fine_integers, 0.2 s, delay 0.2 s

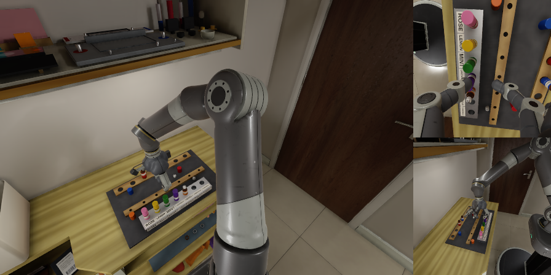R 542 -9 151, -7 -1 -100, 99 8 -7, 35, tips 0 -30 176, 30 125 157, 0 28 178, -30 124 157. Base. Camera 11 109 842, 64 -42 -64, -56 -83 0
54153,-945,15140,-21032,-22733,899,3490,0,-3018,17615,3034,12459,15688,0,2802,17840,-3034,12442,15703,0,0,0

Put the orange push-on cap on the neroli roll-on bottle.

54517,10448,15069,-22636,-22131,-278,3543,0,-3029,17600,3034,12497,15660,0,2734,17834,-3034,12451,15694,7,-1,-4
